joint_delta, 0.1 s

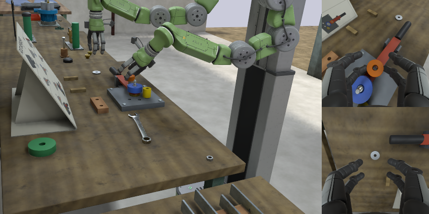R joints 17 34 39 40 121 147 12, 618 -362 1014, 0 0 -100, -3 100 0, 57, tips 18 -36 147, 18 37 147, -18 36 147, -18 -36 146. L joints -19 -20 72 57 49 -87 81, 558 -65 985, 40 -54 -74, -81 -59 0, 59, tips 19 38 146, 18 -38 146, -18 -26 146, -18 26 145. Torso joints 756. Base. Camera 1017 1225 1424, -40 -83 -39, -91 41 7

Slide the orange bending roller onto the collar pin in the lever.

R500500500500500500500499t500500500i500500500m500500500r500500500 L499501493499497509495501t500500500i500500500m500518494r500483495 B500500500
